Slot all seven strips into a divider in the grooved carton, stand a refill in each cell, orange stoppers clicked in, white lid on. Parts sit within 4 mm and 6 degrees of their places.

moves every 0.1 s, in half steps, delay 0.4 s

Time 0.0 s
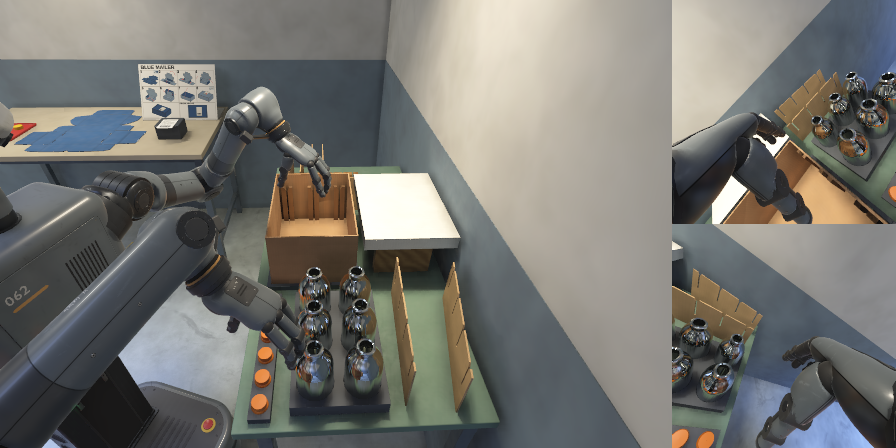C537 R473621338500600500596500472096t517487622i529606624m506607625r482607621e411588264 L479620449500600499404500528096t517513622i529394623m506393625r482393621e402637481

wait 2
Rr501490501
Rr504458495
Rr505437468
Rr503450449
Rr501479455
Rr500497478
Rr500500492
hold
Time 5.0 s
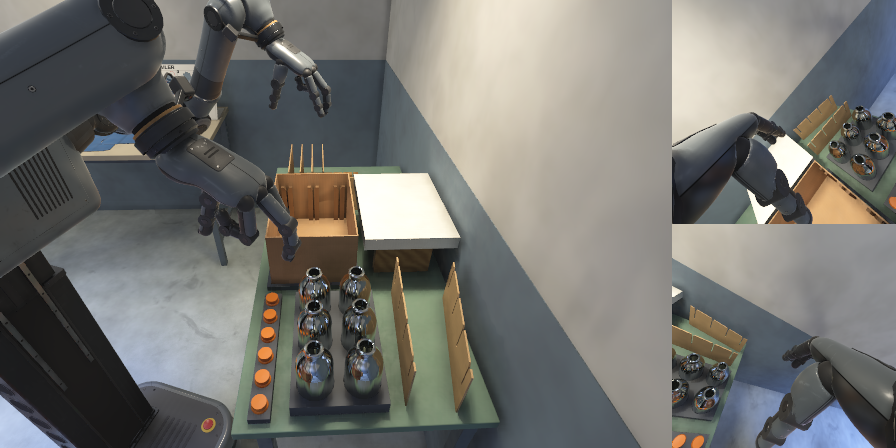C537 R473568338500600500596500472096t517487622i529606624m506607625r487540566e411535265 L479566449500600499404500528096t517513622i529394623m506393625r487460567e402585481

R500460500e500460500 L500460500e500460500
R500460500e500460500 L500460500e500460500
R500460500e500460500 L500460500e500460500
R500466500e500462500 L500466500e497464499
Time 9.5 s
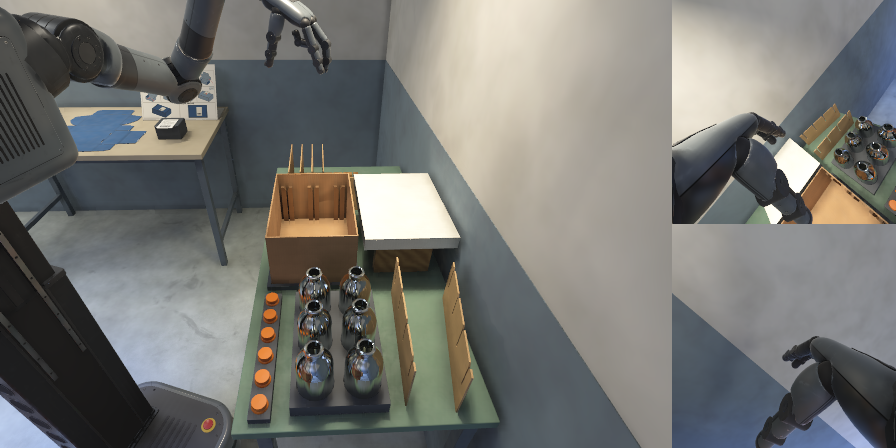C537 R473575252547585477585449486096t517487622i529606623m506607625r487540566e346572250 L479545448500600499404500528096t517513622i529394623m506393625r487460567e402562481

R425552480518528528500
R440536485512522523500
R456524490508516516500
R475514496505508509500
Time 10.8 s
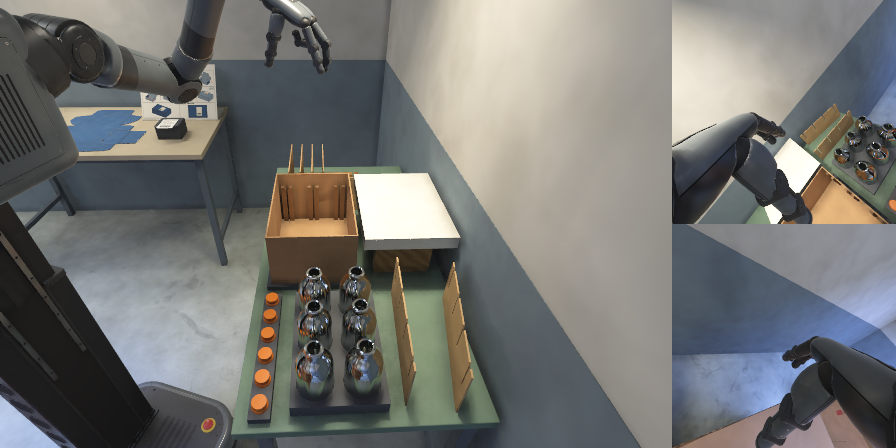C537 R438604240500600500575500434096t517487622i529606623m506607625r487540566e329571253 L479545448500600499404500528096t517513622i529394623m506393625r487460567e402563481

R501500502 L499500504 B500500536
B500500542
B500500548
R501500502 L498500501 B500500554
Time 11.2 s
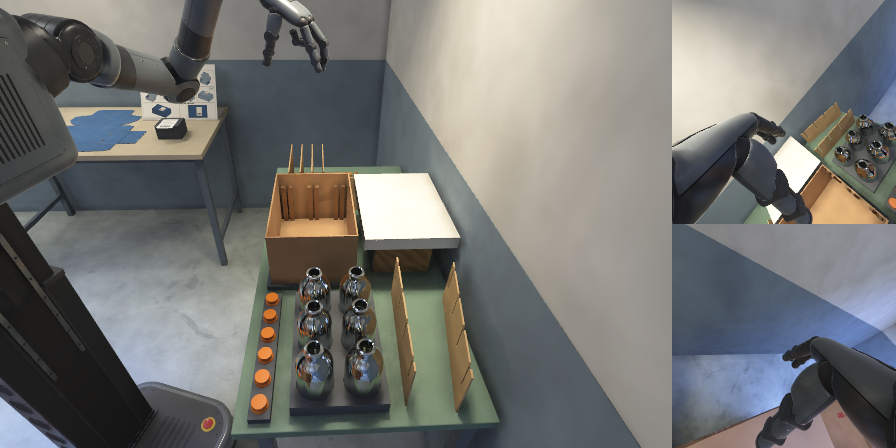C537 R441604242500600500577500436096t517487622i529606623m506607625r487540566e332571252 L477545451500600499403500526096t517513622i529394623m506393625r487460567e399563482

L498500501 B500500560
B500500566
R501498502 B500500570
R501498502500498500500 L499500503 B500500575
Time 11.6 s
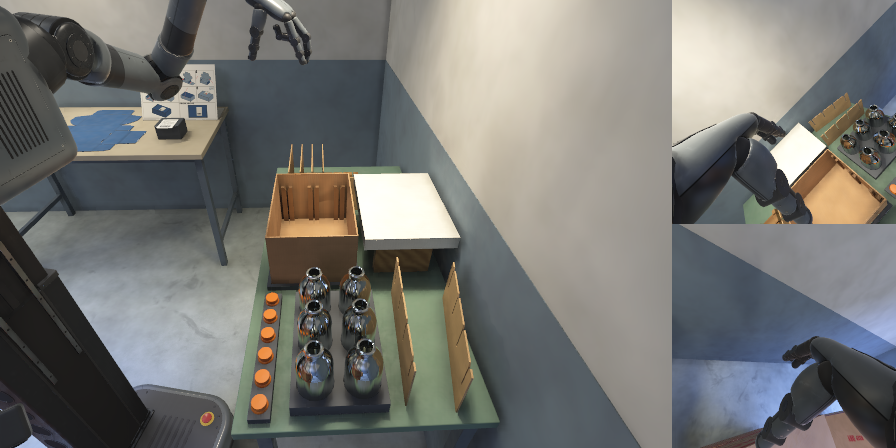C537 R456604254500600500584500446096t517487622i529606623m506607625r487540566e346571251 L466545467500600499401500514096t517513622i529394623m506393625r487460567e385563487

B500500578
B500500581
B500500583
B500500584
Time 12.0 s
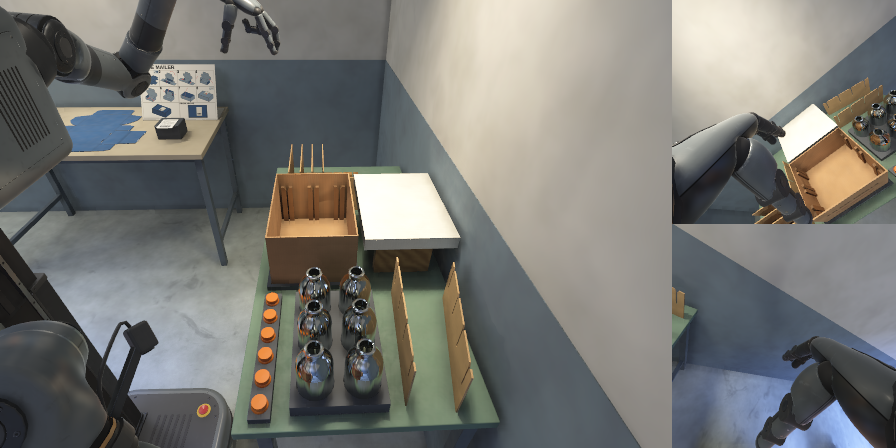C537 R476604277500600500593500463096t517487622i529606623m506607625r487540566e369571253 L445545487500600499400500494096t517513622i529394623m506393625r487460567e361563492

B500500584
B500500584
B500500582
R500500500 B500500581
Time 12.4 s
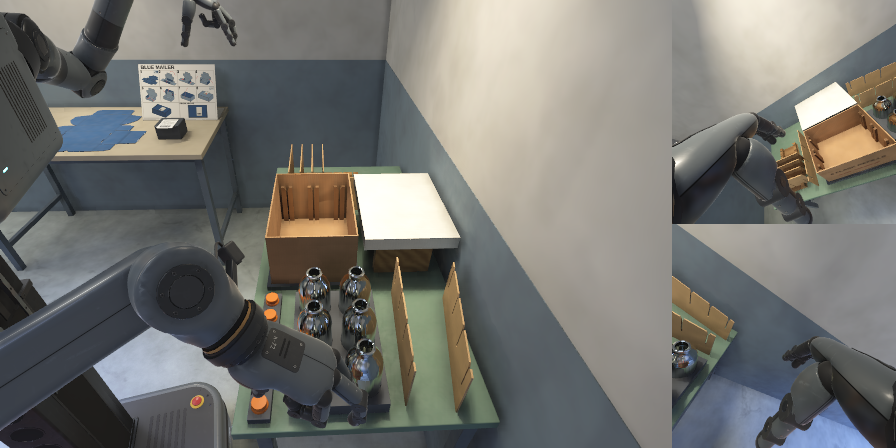C537 R495604310500600500599500487096t517487622i529606623m506607625r487540566e397571260 L414545507500600499404500470096t517513622i529394623m506393625r487460567e331563491

B500500578
B500500574
B500500569
R499500498 B500500564
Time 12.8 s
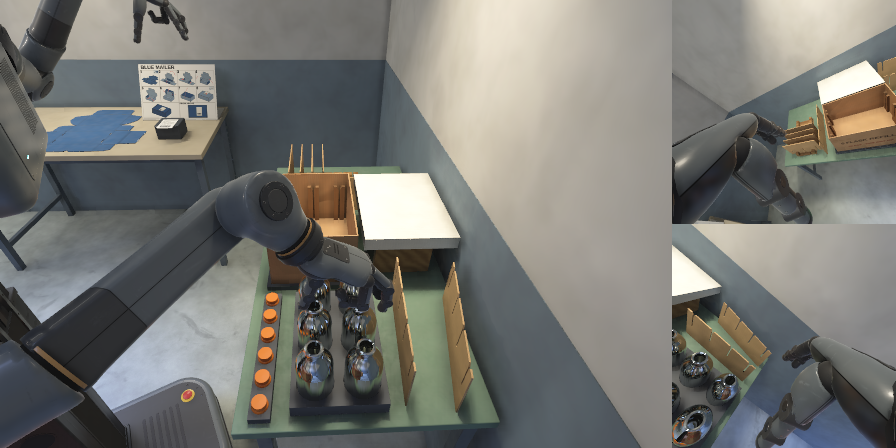C537 R505604347500600500599500512096t517487622i529606623m506607625r487540566e422571275 L378545518500600499415500448096t517513622i529394623m506393625r487460567e302563482

B500500558
B500500551
B500500545
R501500497 L502500499 B500500539
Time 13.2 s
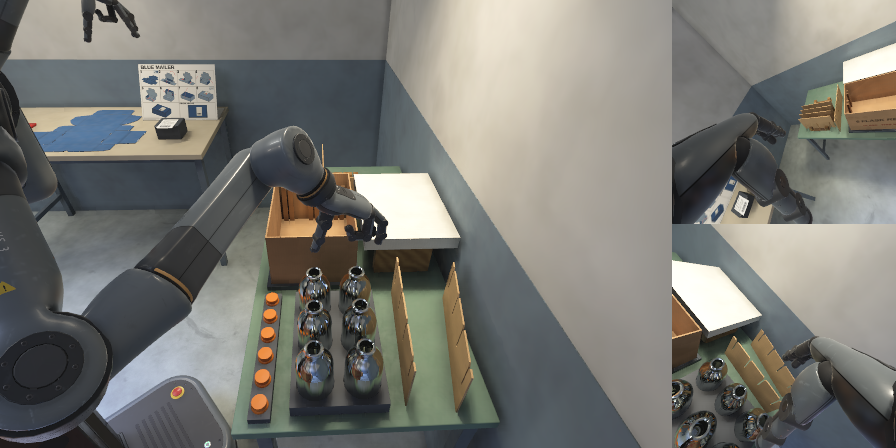C537 R506604383500600500594500534096t517487622i529606623m506607625r487540566e441571294 L343545521500600499429500430096t517513622i529394623m506393625r487460567e278563468

L504500499 B500500532
B500500523
B500500515
R501500497500502500500 L503498501 B500500507
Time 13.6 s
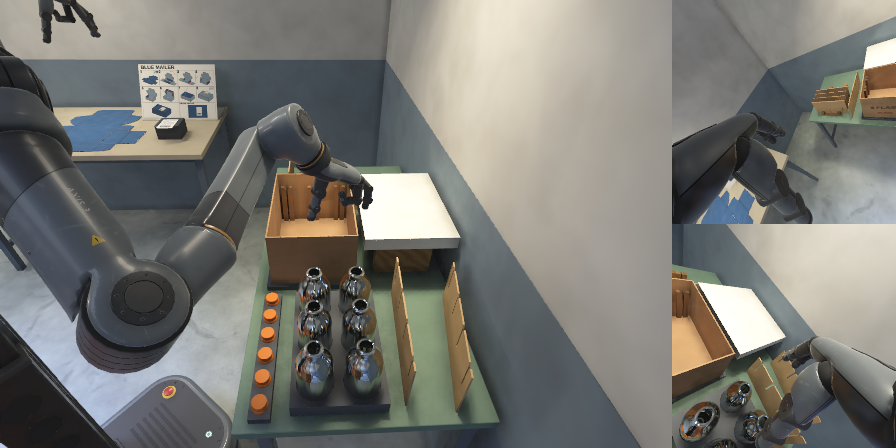C537 R502604407500600500587500549096t517487622i529606623m506607625r487540566e452571309 L319545518501600499441500419096t517513622i529394623m506393625r487460567e263563456

B504500499
L502500499 B512500493
B523500486
B534499480
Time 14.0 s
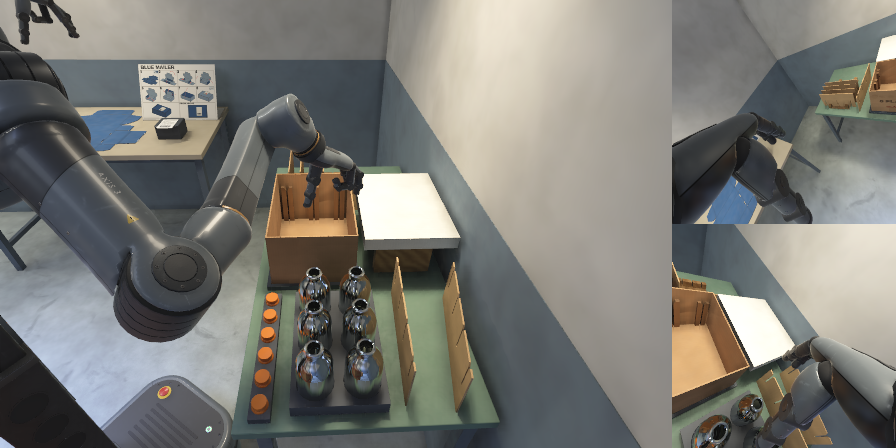C537 R498604419500600500583500555096t517487622i529606623m506607625r487540566e456571317 L308545515501600499447500415096t517513622i529394623m506393625r487460567e256563449

B543499475
R508506506 B552499472
L508502506 B558498469
B563498465
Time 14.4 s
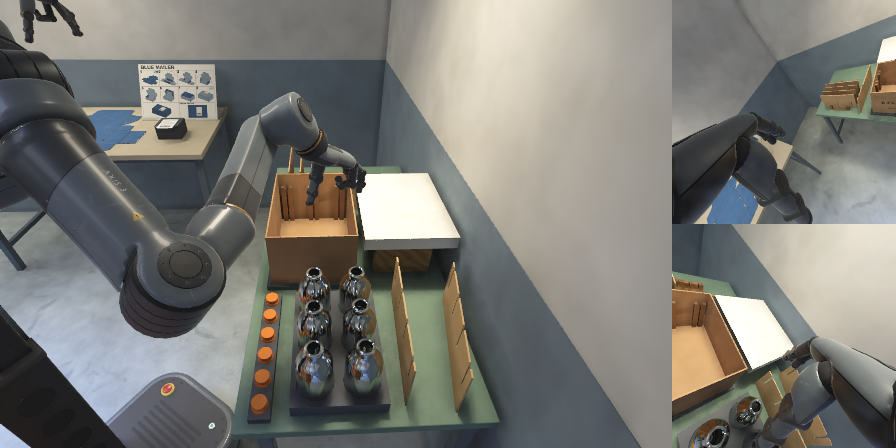C537 R501603419500600500585500553096t517487622i529606623m506607625r487540566e458571320 L312544518501600500446500416096t517513622i529394623m506393625r487460567e260563454

B566498464
B567498465
B566498463
B564498465
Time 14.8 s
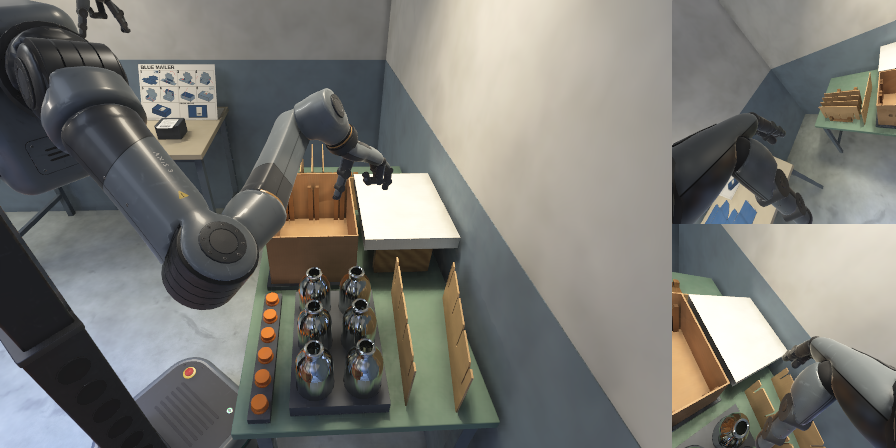C537 R517604425500600500589500546096t517487622i529606623m506607625r487540566e465571329 L338545540501600499439500421096t517513622i529394623m506393625r487460567e280563479

B559498468
B552498472
B545499476
B536499482
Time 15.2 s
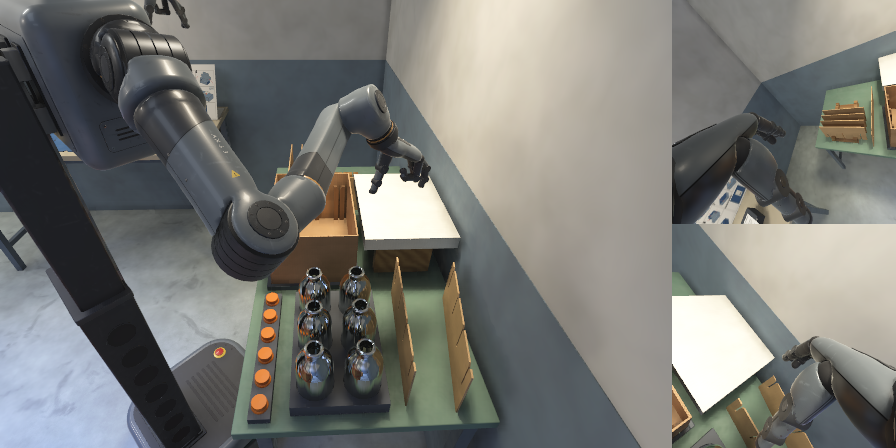C537 R539604430500600500593500536096t517487622i529606623m506607625r487540566e477571340 L374545564500600499431500428096t517513622i529394623m506393625r487460567e309563510

R495496498 L492496496 B525499487
B515499493
hold
L492498494
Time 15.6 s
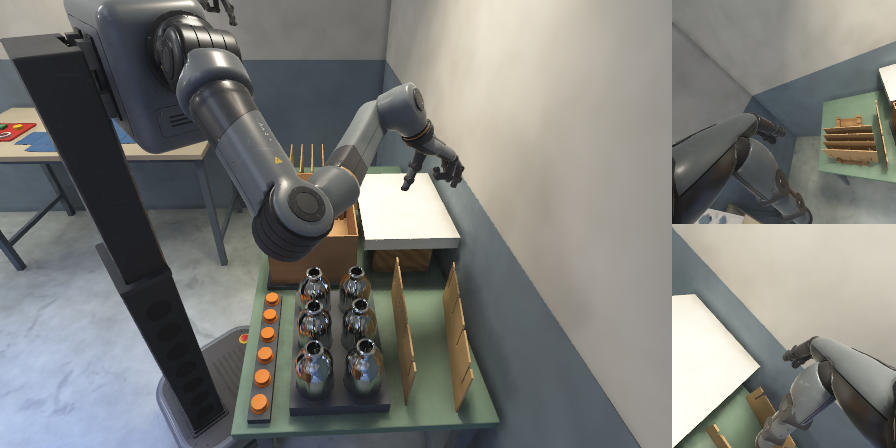C537 R558604433499600500596501527096t517487622i529606623m506607625r487540566e487571348 L405545581500600499424499434096t517513622i529394623m506393625r487460567e335562533

hold
hold
hold
hold
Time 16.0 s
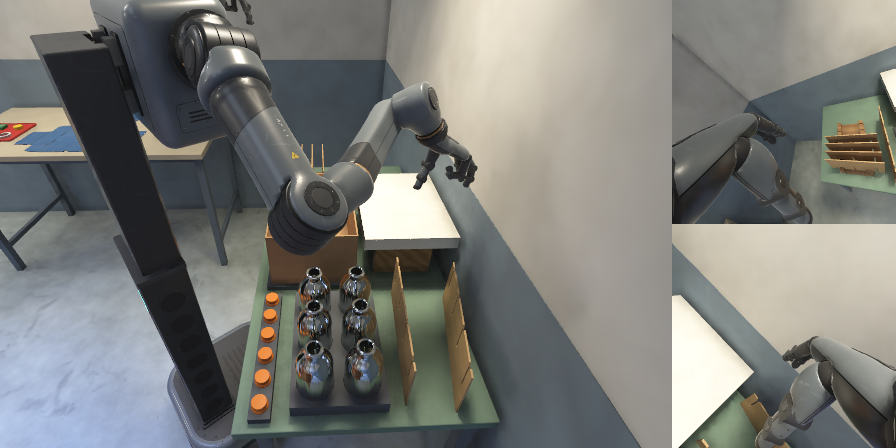C537 R564604434499600500597501525096t517487622i529606623m506607625r487540566e490571351 L415545586500600499423499436096t517513622i529394623m506393625r487460567e343562540

hold
hold
hold
R504512486500504500500t500504501i500496501m500495500 Lt500496501i500504501m500504500 B500500500
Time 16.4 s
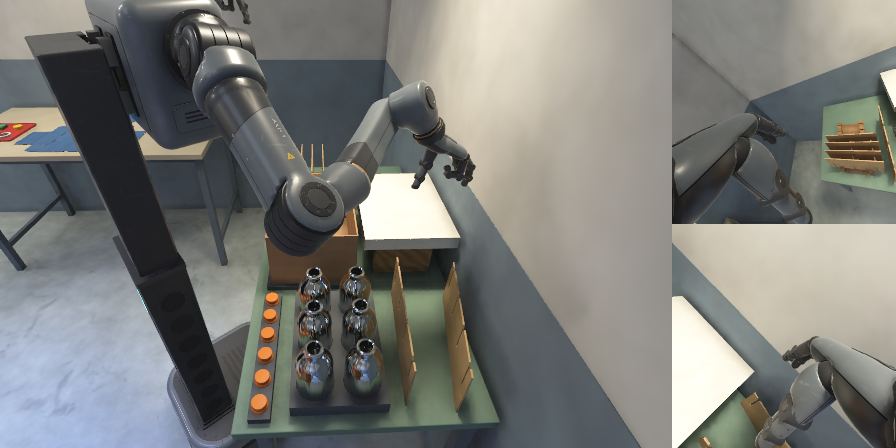C537 R562604433500600500597500525096t517487622i529606623m506607625r487540566e490571351 L413544585500600499423500436096t517513622i529394623m506393625r487460567e343563539

R511528471500508500500t500510502i499491501m500490500 Lt500490502i499509501m500510500
R517546452500512500500t500510501i499489501m500488500 Lt500490501i499512501m500512500
R520564436500516500500t500512500i499488500m500488500 Lt500488500i499512500m500512500
R522576424500520500500t500511500i499488500m500488500 Lt500488500i499511500m500512500
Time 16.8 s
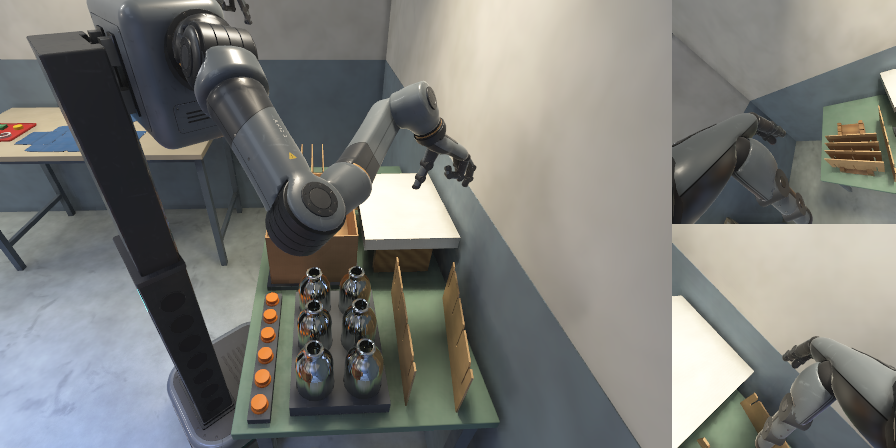C537 R563604433500600500597500525096t517487622i529606623m506607625r487540566e490571351 L413545585500600499423500436096t517513622i529394623m506393625r487460567e343563539

R525584419500520500500t500512500i499489500m500488500 Lt500488500i499511500m500512500
R525590419499520498500t500514500i499488500m500488500 Lt500486500i499511500m500512500
R525592421499520498500t500513500i499489500m500488500e473518501 Lt500487500i499511500m500512500
R524596424500520500500t500511500i499488500m500488500e479518507 Lt500489500i499512500m500512500
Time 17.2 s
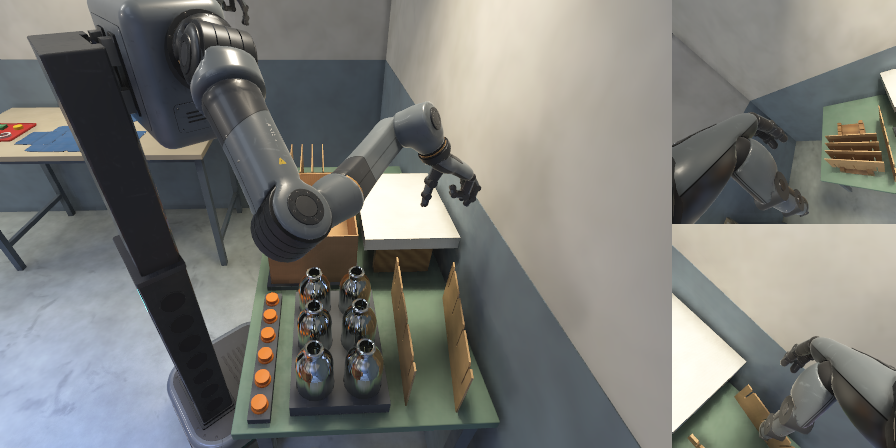C537 R566613423499600500599501516078t517499624i528593625m506594625r487540566e484572348 L414545585500600499423500436078t517501624i528407625m506406625r487460567e343563539

R523594426500520500500t500509500i499488500m500488500e484524514 Lt500491500i499512500m500512500
R520588436499518498500t500509500i499494500m500495500e488526519 Lt500491500i499506500m500505500
R517576445499514498500t500502500i500496500m500495500 Lt500498500i500504500m500505500
R512554462499510498500t500503500 Lt500497500
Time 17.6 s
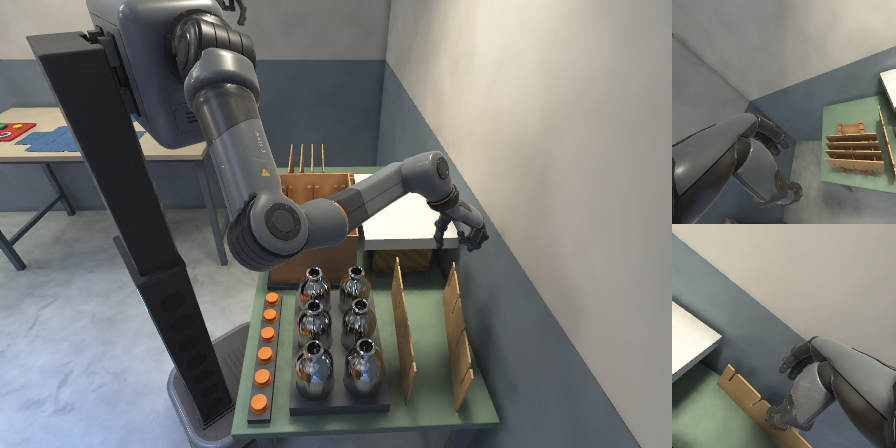C537 R571632406499600500600501501047t517515624i526578625m506578625r487540566e477576348 L413545585500600499423500436046t517485624i526422625m506421625r487460567e343563539

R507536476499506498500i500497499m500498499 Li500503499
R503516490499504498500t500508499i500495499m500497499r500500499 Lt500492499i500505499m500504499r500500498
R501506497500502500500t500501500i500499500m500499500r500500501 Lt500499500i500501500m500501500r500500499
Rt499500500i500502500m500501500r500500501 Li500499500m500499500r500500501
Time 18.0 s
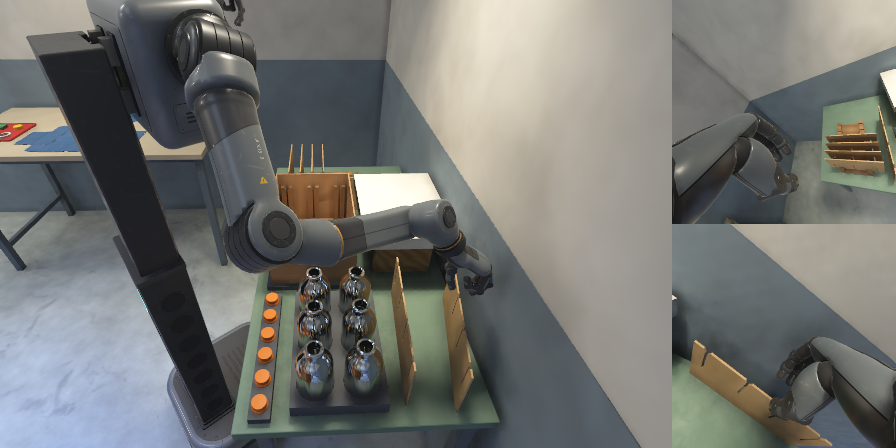C537 R576651392499600500599501488027t517525624i525568625m506568625r487540566e475581351 L414544585500600499423500436026t517475624i525432625m506432625r487460567e343562539

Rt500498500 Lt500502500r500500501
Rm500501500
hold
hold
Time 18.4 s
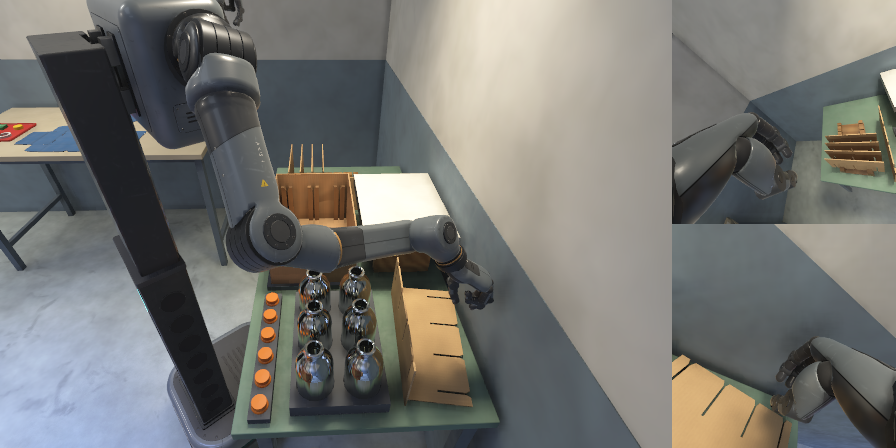C537 R577656389500600500599500485019t517529623i525564624m506565624r487540566e474583353 L414545585500600499423500436018t517471623i525436624m506436624r487460566e343563539

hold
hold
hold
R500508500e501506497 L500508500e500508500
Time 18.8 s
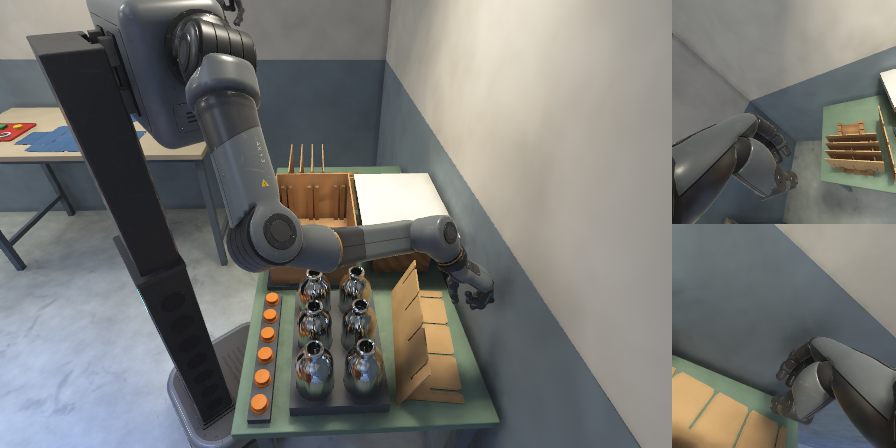C537 R577656389500600500599500485023t517527623i525566624m506566624r487540567e475583353 L414545585500600499423500436022t517472623i525434624m506434625r487460567e343563539

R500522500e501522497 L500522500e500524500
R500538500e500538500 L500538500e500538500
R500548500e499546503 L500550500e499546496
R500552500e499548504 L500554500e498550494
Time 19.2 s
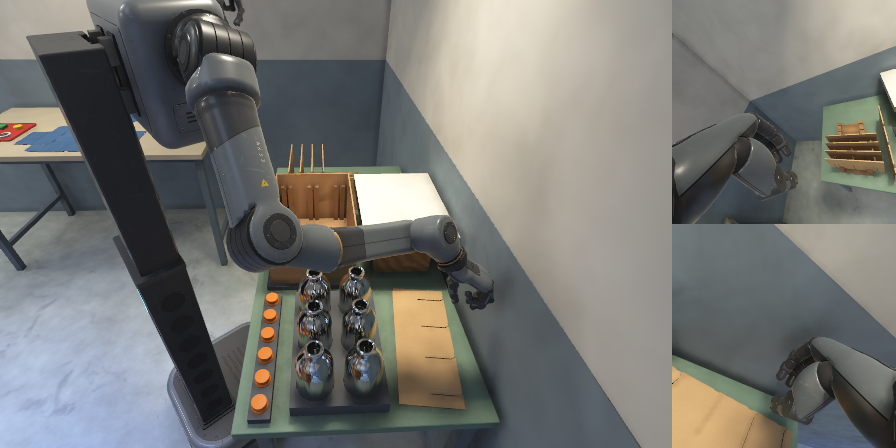C537 R577656389500600500599500485023t517527623i525566624m506566624r487540567e475583353 L413545585500600499423500436022t517472623i525434624m506434625r487460567e343563539

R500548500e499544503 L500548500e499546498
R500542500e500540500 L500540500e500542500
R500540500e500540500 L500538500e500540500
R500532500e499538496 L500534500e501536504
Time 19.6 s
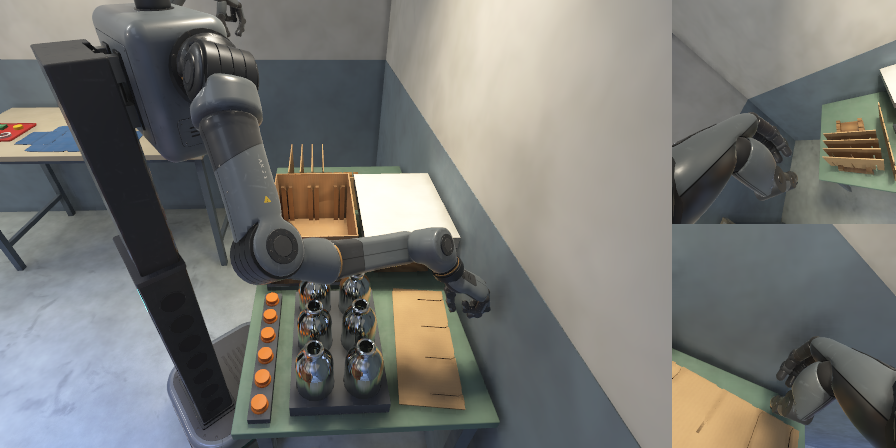C537 R577665389500600500599500485023t517527623i525566624m506566624r487540567e475590353 L414554585500600499423500436022t517472623i525434624m506434625r487460567e343570539

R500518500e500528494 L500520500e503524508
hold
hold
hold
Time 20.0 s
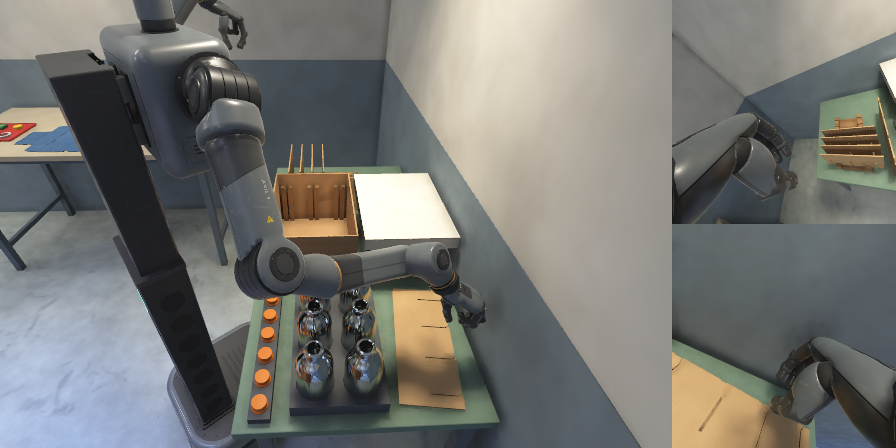C537 R577675389500600500599500485023t517527623i525566624m506566624r487540567e475599354 L414563585500600499423500436022t517472623i525434624m506434625r487460567e343579538

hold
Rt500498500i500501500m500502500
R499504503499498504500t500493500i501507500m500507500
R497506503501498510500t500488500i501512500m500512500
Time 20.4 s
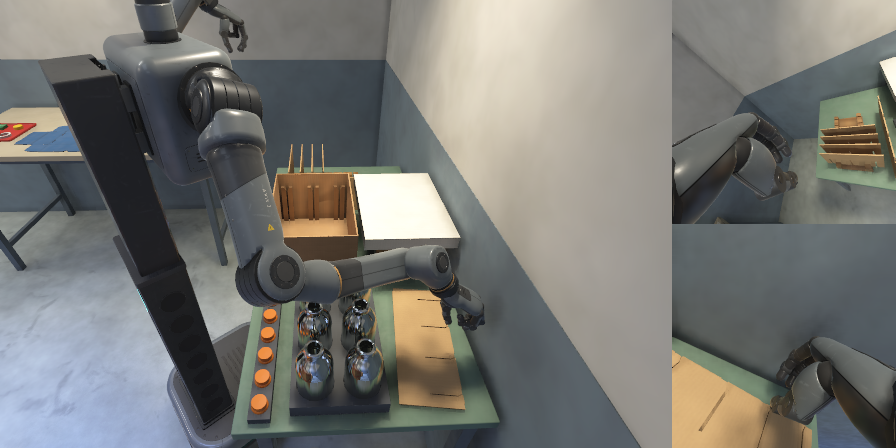C537 R577676389500600500599500485023t517527623i525566624m506566624r487540567e475603353 L414564585500600499423500436022t517472623i525434624m506434625r487460567e343582539

R499506503502498512500t500487500i501513500m500513500
R499506503501498515500
R499506504501496515500t500495500
R498508505501496515500
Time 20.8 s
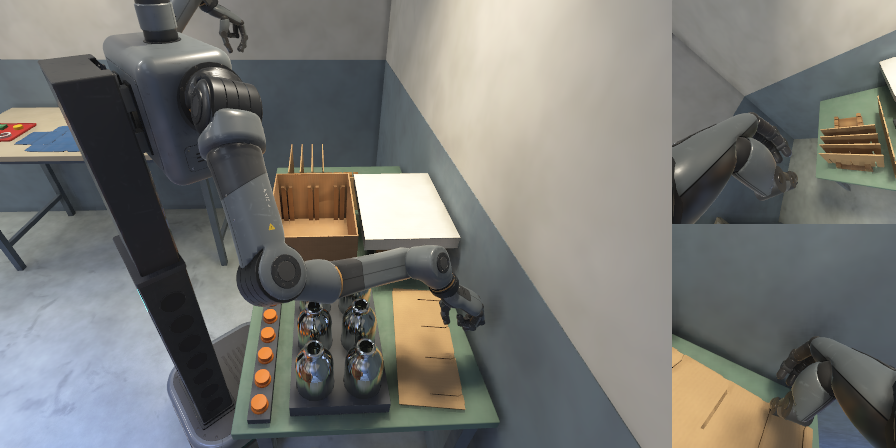C537 R577676389497600500599503486031t517523623i526571624m506571624r487540567e475602353 L413565585500600499423500436022t517472623i525434624m506434625r487460567e343583539

R498506505502498512500
R499506504502498512500
R499508503501496515500
R499506503501496515500
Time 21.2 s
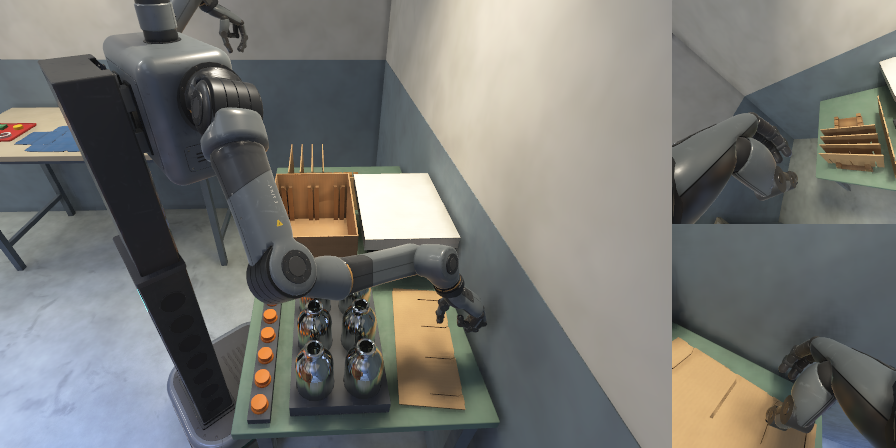C537 R576678390487599501598513488053t517512623i527581624m506582624r487540567e479601353 L414565585500600499423500436022t517472623i525434624m506434625r487460567e343583539

R497506503501498515500
R498506505503498514500
R498506505502498512500
R499504503501498510500
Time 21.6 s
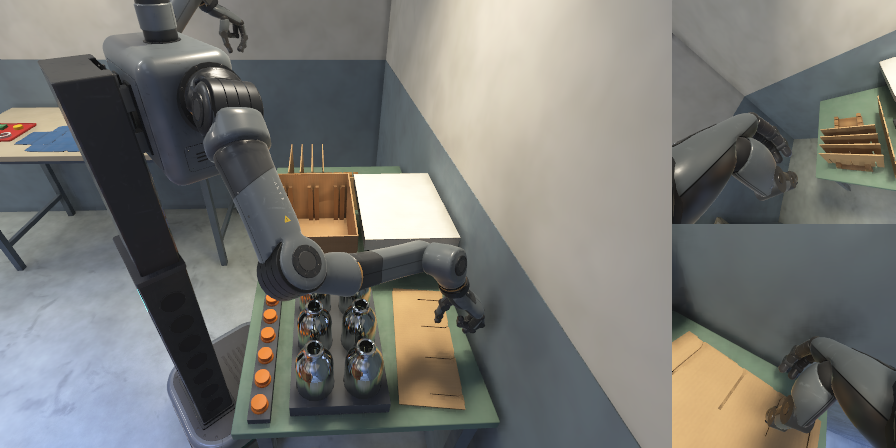C537 R575679391477597502597523491054t517512623i527581624m506582624r487540567e483600354 L413565585500600499423500436022t517472623i525434624m506434625r487460567e343583539

hold
R500500500
hold
hold
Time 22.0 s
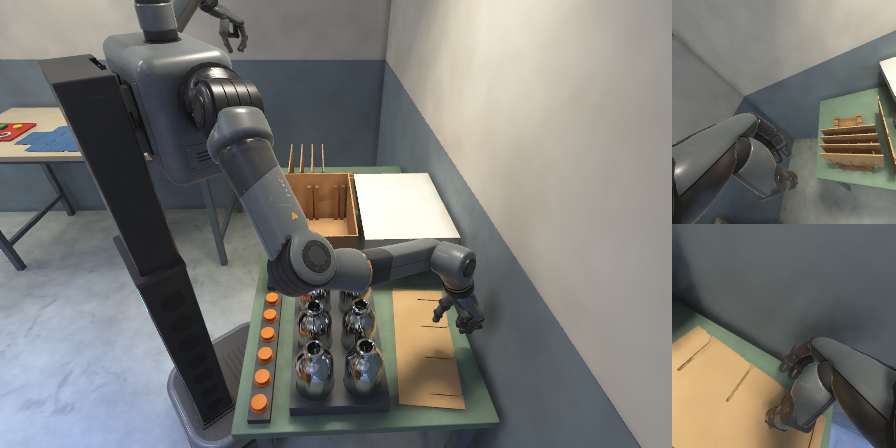C537 R575681392468595502594532493054t517512623i527581624m506582624r487540567e487599356 L414565585500600499423500436022t517472623i525434624m506434625r487460567e343583539

R488510502
R473520503
R457530504
R446538504500498500500
R444542505
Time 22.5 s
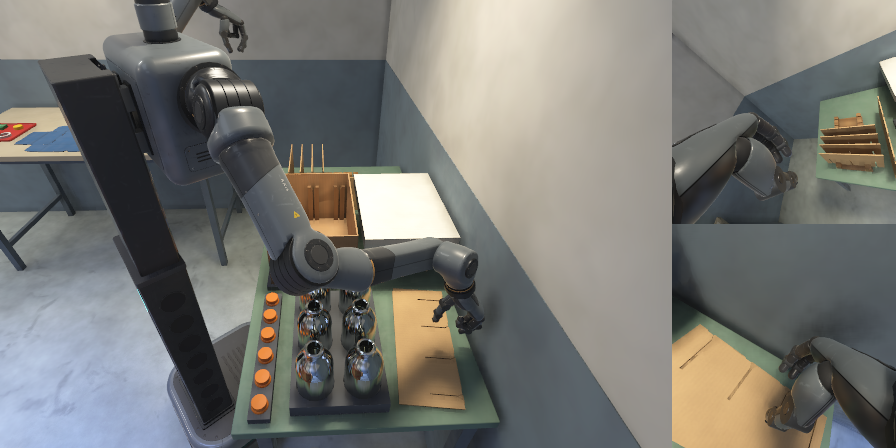C537 R574681392467594502594534493054t517512623i527581624m506582624r487540567e488599356 L414565585500600499423500436022t517472623i525434624m506434625r487460567e343583539

R451540505
R471536502
R490534501
R498526501
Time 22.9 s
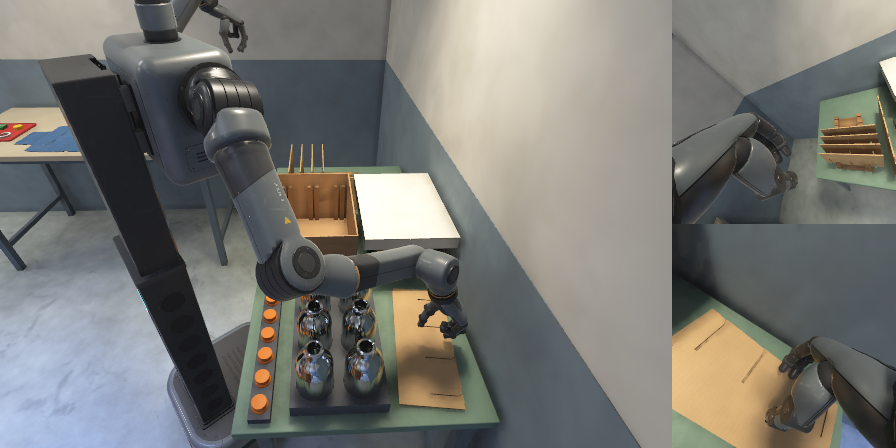C537 R565688393466594502594534494054t517512623i527581624m506582624r487540567e483601355 L414565585500600499423500436022t517472623i525434624m506434625r487460567e343583539

R500518500
hold
R496504501
R487502500501496502500i500503501
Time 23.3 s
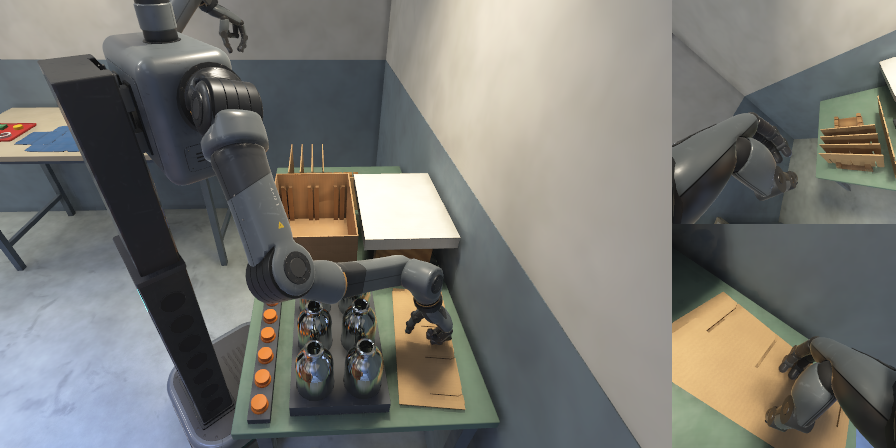C537 R559696393466594502594534494054t517512623i527581624m506582624r487540567e478604356 L413565585500600499423500436022t517472623i525434624m506434625r487460567e343583539

R478502499501494502500e493490486
R471504497501492502500
R467506497499492503500
R465506497499492503500
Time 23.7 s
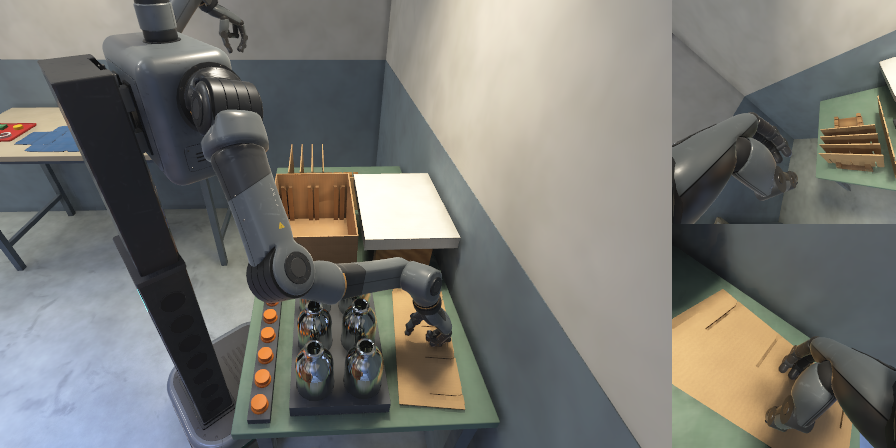C537 R559697393467594502594533494053t517512623i527581624m506582624r487540567e478605357 L413565585500600499423500436022t517472623i525434624m506434625r487460567e343583539

R468506499499490503500i500499500
R470506498499490503500
R474506499
R484506497501496502500i500499500
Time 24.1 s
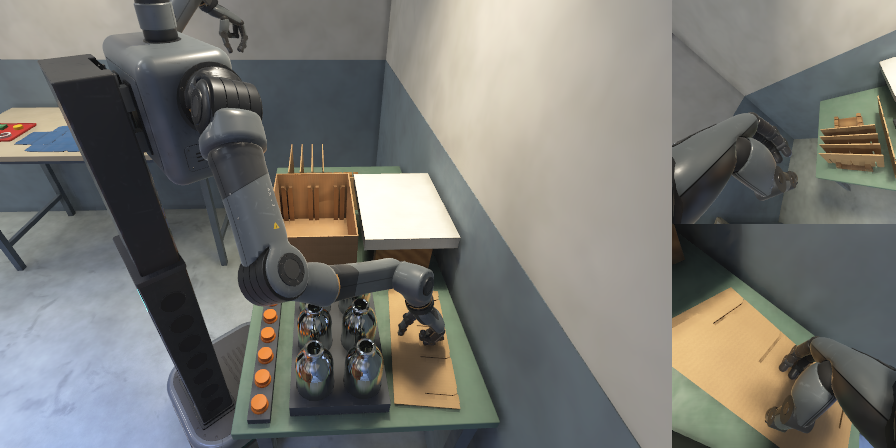C537 R554697393467594500594533499055t517511623i527583625m506582624r487540567e476603353 L413565585500600499423500436022t517472623i525434624m506434625r487460567e343583539

R490502497
R497486497i500498500
R506468498500500500500
R529466503500500489500
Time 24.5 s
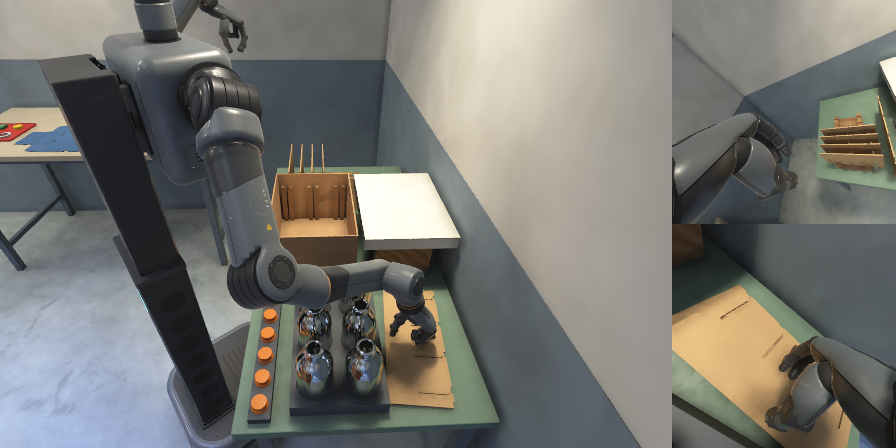C537 R549697393467595498594533504055t517511623i527583625m506582624r487540567e472602351 L413565585500600499423500436022t517472623i525434624m506434625r487460567e343583539

R549474506502500480500i500501500
R561482506501500474500i500501500
R563490505501500472500
R549496502501500478500
